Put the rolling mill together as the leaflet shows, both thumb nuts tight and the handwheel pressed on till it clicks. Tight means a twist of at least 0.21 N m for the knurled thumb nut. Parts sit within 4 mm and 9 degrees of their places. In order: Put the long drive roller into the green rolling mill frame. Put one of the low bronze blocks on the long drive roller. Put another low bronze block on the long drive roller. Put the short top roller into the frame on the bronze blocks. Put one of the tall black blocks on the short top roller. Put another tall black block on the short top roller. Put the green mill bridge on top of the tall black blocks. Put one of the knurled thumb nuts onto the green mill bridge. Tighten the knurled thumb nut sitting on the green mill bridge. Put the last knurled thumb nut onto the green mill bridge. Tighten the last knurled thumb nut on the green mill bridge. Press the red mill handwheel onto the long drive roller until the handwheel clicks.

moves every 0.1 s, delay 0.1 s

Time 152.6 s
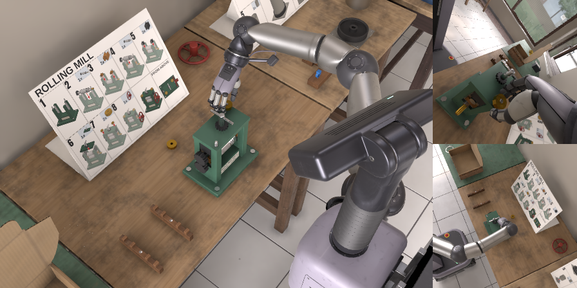C553 R507761478500600500445500416034t513516604i518563606m504563605r490563602e576708457

R501499499
hold
Rt500503500i500495499m500497500r500497500
R500499499501501500500t500505500i500493499m500495500r500495500
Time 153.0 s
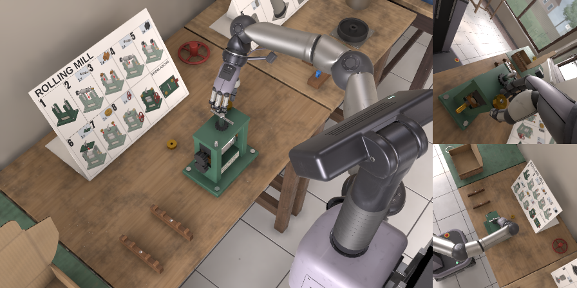C553 R507761478500600499450500413034t513516604i518563606m504563605r490563602e575709457

R500499499501503500500t500505500m500495500r500494500
R500499499500511500500t500505500i500501500m500495500
R500500499500520500500t500504499i500498499m500499499r500495500
R500500499500538500500t501519494i499488497m500495498
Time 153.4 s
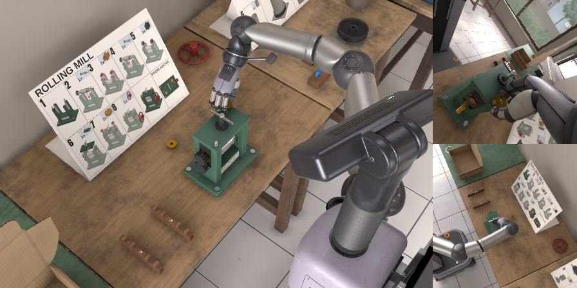C553 R507761478500600500446500416026t513520605i518559605m504558606r490557602e576708457

R500500498501554500500t503527489i499483495m500492496e549496494
R500499498501563500500t503527490m500491497
R499499498501564501500t503528488i499481494m500489496
R498499498500561501500t504530486i499479493m500488496
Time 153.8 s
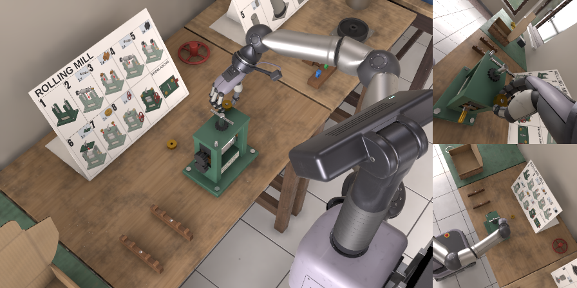C553 R507761478501600501409502459022t513524604i518558605m503559605r490554602e591706455

R497499498500556501500t504529487i499480493
R497499499500553501500t503525490i500483495m501490497
R498499499500551501500t502522491i500485495m501492497
R499499500500551501500t502519493i500488496m501493498
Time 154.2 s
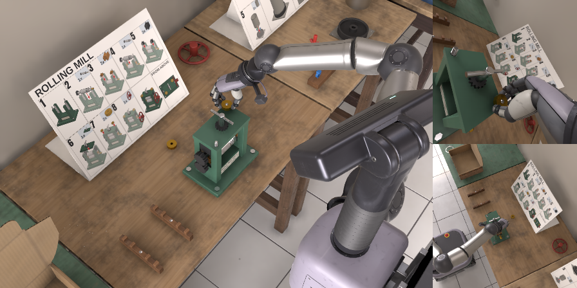C553 R507761478501600500404501528021t513523604i517557605m503558605r490554602e595694449

R499499500500552500500t502515495i499490497m500494498
R499499500500557500500t502514496i499491498e408455434
R499499500501562500500t502515495
R499499501501567501500t502516495i499489497
